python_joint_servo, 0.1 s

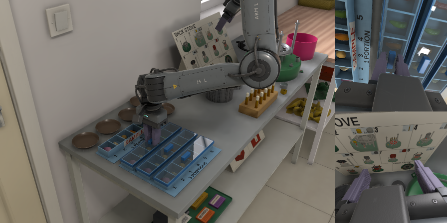R joints 5 64 -40 133 -53 -64 110, 349 -278 256, 48 -7 -87, 8 -99 12, 94. L joints -24 8 22 96 -50 -70 -60, 243 369 43, 0 0 -100, -100 1 0, 22. Torso joints 627. Base. Camera -356 1075 739, 51 -67 -53, -80 -60 0
right.servo_j([0.094, 1.110, -0.691, 2.330, -0.933, -1.114, 1.918])
right.gripper.move(0.094)
left.servo_j([-0.414, 0.137, 0.375, 1.682, -0.870, -1.217, -1.041])
left.gripper.move(0.022)
torso.move(0.627)
base.move(0.000, 0.000, 0.000)

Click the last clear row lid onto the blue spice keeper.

right.servo_j([0.093, 1.108, -0.693, 2.328, -0.928, -1.116, 1.913])
left.servo_j([-0.416, 0.172, 0.350, 1.676, -0.900, -1.197, -0.978])
